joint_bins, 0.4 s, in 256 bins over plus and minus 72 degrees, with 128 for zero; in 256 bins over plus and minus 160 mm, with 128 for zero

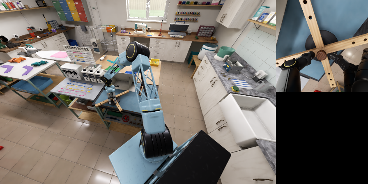R joints 29 55 37 96 -46 44 -125, 765 -42 107, 1 -1 -100, -91 40 -1, 44, tips 0 -35 176, 30 125 157, 0 32 178, -30 122 159. Torso joints 656. Base. Camera 4 155 947, 54 -41 -73, -61 -79 0

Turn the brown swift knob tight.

128 128 128 128 128 128 128 53 128 134 128 128 128 128 128 123 128 128 127 129 128 128 128 128
